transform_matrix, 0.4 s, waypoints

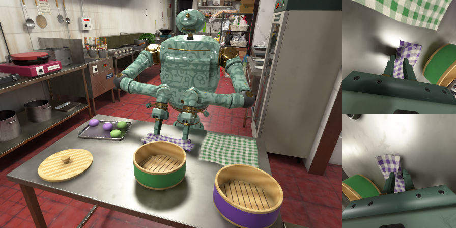R 522 -73 26, 45 -4 -89, -89 7 -45, 22. L 529 78 27, 44 -3 -90, 90 -6 44, 22. Base. Camera 1389 233 554, -88 -24 -42, -26 96 1
right matrix: -0.076 -0.890 0.450 0.522 -0.997 0.065 -0.039 -0.073 0.006 -0.452 -0.892 0.026; gripper: 0.022
left matrix: 0.068 0.896 0.439 0.529 0.998 -0.063 -0.025 0.078 0.005 0.440 -0.898 0.027; gripper: 0.022
base: 0.000 0.000 0.000

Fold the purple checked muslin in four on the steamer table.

right matrix: -0.084 -0.950 0.302 0.486 -0.996 0.077 -0.032 -0.072 0.007 -0.304 -0.953 0.043
left matrix: 0.068 0.954 0.293 0.495 0.998 -0.067 -0.013 0.081 0.007 0.293 -0.956 0.044
